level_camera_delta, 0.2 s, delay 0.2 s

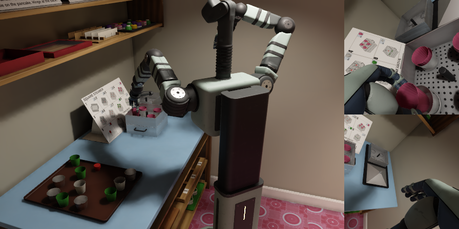R 249 345 1598, 0 100 -1, -41 1 91, 81, tips 13 -10 103, 18 89 104, 3 90 105, -11 90 102. L -240 715 1658, -1 100 0, 41 1 -91, 44, tips 13 -8 105, 20 -65 105, 5 -65 106, -9 -34 54. Base. Camera 863, -1 42 91, 100 3 0

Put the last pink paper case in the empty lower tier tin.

R500500500500500500500 L500526504500500500496t500497500i500500500m500501500r500500499 B500500500
